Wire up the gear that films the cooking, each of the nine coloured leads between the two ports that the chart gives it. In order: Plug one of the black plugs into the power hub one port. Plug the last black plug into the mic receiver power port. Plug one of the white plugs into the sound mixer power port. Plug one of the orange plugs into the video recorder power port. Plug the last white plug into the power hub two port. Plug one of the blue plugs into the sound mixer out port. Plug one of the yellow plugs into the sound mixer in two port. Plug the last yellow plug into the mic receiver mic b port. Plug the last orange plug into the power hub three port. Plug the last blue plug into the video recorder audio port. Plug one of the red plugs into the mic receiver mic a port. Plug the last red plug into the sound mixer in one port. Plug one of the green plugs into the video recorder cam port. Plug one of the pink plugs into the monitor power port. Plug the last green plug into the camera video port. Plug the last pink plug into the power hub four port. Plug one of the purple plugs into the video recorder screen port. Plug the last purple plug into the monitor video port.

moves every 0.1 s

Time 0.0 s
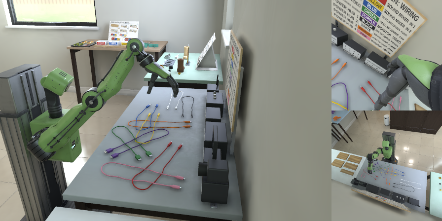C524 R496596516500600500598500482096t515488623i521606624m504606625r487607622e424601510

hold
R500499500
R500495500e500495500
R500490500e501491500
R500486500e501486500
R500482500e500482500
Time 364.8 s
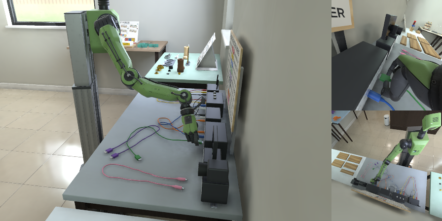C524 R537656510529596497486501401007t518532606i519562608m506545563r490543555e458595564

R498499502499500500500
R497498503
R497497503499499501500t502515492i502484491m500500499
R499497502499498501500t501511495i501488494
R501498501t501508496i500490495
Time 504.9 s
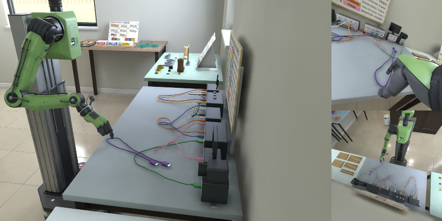C524 R428657532523597508579486440046t517506626i515591627m507544570r490540561e322612544

Rt498482497i500515497r500500505
Rt499493498
Rt499497499
R500495501499499499500t500510501i500492501
R500486501499499498500t500512501i500488501
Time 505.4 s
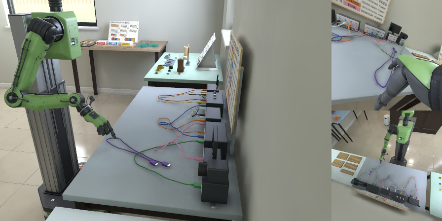C524 R428656532524597508579485440068t515490624i515602625m507544574r490540566e322612544

R499475494499502499500t500512501i500488501
R496467482500508501500t500511500i500494499
R494471469503517503500t500512500i500492499
R493484459505527504500t500512500i500491500
R493495457506531503500t500511500i500489500
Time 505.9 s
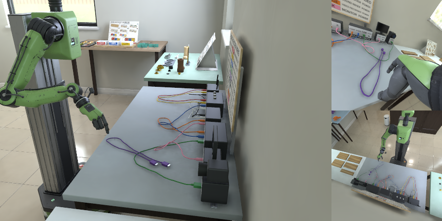C524 R425644521523597506564489424039t515510625i515585626m507544574r490540566e324605529

R493499461505529502500t500510500i500488500
R494499469504524500500t500509500i500489500
R495499477502518500500t500508500i500494500
R497499485501511500500t500502500i500494500
R499500493500505500500t500503500
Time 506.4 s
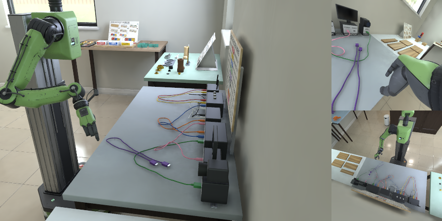C524 R423644507524597503531495405020t515523625i515571626m507544574r490540566e328602522

Rt500503499i500495499
Rt501511497i501489497m500500498r500500498
Rt500502500i499500500m499500500r501500500
Ri499503501 B503500504
Rr500500501 B513500517
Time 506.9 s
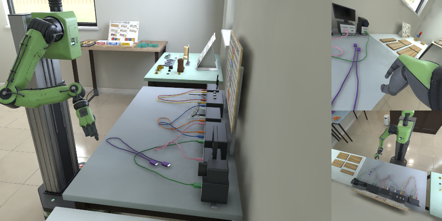C524 R423644506524597503530495405013t515527624i515566625m506544574r491540566e329602522

Ri500502500 B527501534
R504501500 B540502552
B549503563
R504501501 B555503569
R501500502 B556504569
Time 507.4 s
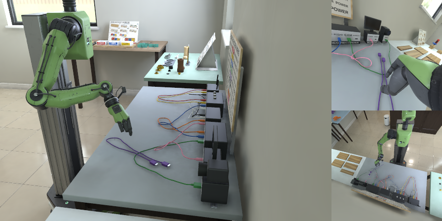C524 R463644519523597507547495412015t515526624i515568625m506544574r490540566e367602518

R500499502500500500500 B552503565
B543502554
R498499500 B532501539
B518501523
R496499499
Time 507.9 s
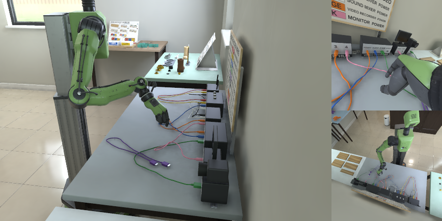C524 R499644539521597511562495421015t515526624i515568625m506544574r490540566e405603521

R496499498
hold
hold
hold
hold
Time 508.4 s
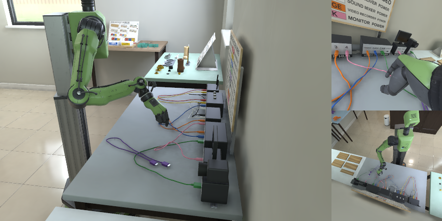C524 R498644538522597511562495421015t515526624i515568625m506544574r490540566e404602520

hold
hold
hold
hold
R500502492500505500500
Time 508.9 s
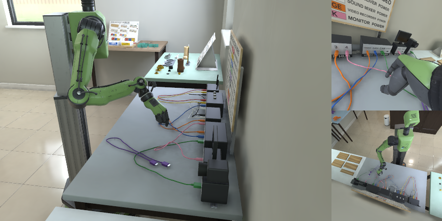C524 R498644538522597511562495421015t515526624i515568625m506544574r490540566e404602520

R499504483500510501500
R499506472500517501500
R498508463500523500500
R498510454500528499500
R497511450499531498500
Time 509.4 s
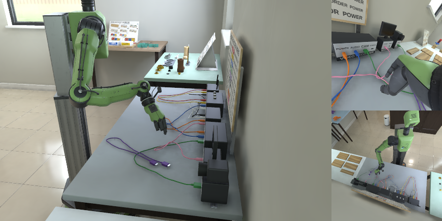C524 R497647522524597504533496406015t515526624i515568625m506544574r490540566e407600517

R497511449499533497500
R497510449498533496500
R497510449498533495500
R497510451497531494500
R497509456498528493500
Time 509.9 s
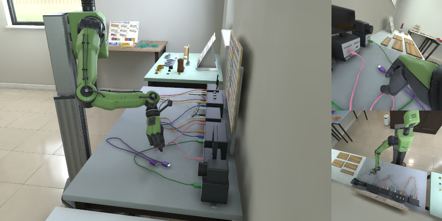C524 R496654496529595486475494403015t515526624i515568625m506544574r490540566e416600517

R497507463498524494500
R498505472498518495500
R498503481498512496500
R499501490499506498500
hold
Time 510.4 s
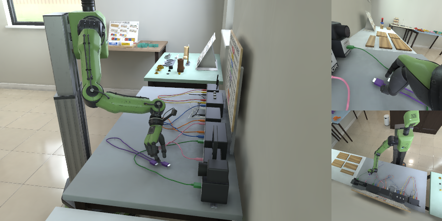C524 R495657482531592475447495415015t515526624i515568625m506544574r490540566e421600518

hold
hold
R502502498501502500500
R505505497501504499500
R505508497502502499500
R503509498
